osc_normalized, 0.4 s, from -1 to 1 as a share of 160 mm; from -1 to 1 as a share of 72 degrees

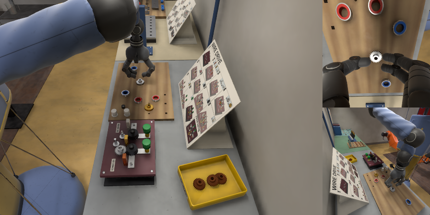R 745 171 55, 0 0 -100, -94 34 0, 26, tips 0 -25 158, 15 23 160, -15 23 160. Base. Camera 590 -725 730, 21 67 -71, 96 -29 1

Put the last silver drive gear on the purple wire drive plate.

[-0.008, 0.010, -0.049, 0.000, 0.000, 0.000, 0.66, 0.000, 0.000, 0.000, 0.000, 0.000, 0.000, 0.000, 0.000, 0.000, 0.000, 0.000, 0.000]
